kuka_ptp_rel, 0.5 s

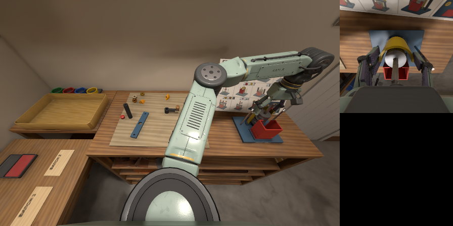R joints 15 106 90 69 -106 -96 -84, 617 -472 922, -1 1 -100, -2 -100 -1, 80. Torso joints 610. Base. Head 0 49. Camera 234 0 1338, 66 0 -75, 0 -100 0

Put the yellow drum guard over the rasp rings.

PTP_REL {A1 -0.11, A2 -0.48, A3 0.18, A4 0.22, A5 0.36, A6 0.37, A7 -0.51}
GRIP(70.4)
